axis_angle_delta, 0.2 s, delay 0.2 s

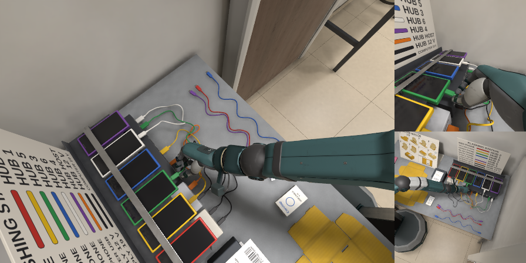R 645 512 125, 2 64 -77, 100 -4 -1, 0, tips 15 37 125, 16 57 125, 6 44 74. Base. Camera 538 502 719, 27 -16 -95, -64 -77 -5

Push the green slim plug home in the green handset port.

position: -0.1 0.5 0.0; rotation: -0.07 0.08 0.99 0.2; thumb: 0.0 0.0 0.0; index: 0.0 0.0 -0.1; middle: 0.0 0.0 0.0
base: 0.0 0.0 0.0
